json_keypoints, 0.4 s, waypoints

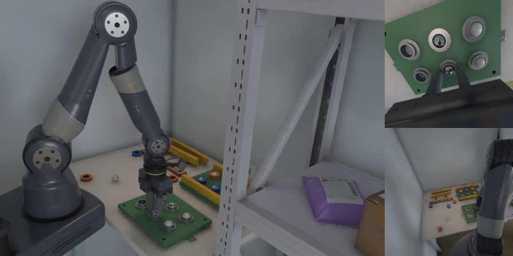R 274 -186 845, 0 0 -100, -31 -95 0, 32. Base. Camera -501 -753 1481, 81 47 -36, 52 -85 5
{"arm": {"points": [273.4, -185.6, 965.0, 282.0, -161.1, 845.0, 266.0, -210.5, 845.0]}, "base": [0.0, 0.0, 0.000]}

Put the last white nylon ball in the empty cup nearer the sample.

{"arm": {"points": [275.9, -182.2, 986.1, 286.0, -156.0, 865.9, 268.4, -210.6, 866.2]}, "base": [-0.2, 0.1, 0.000]}
